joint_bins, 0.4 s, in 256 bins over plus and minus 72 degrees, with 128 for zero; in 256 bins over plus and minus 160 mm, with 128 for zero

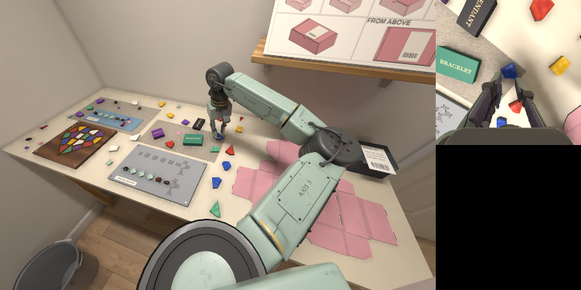R joints 66 93 -78 105 -85 98 -149, 709 -114 834, 4 1 -100, 14 -99 0, 26. Torso joints 565. Base. Head -11 49. Camera 233 -15 1292, 65 -13 -75, -20 -98 0

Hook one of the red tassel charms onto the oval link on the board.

121 129 124 93 123 125 132 55 128 128 128 128 128 128
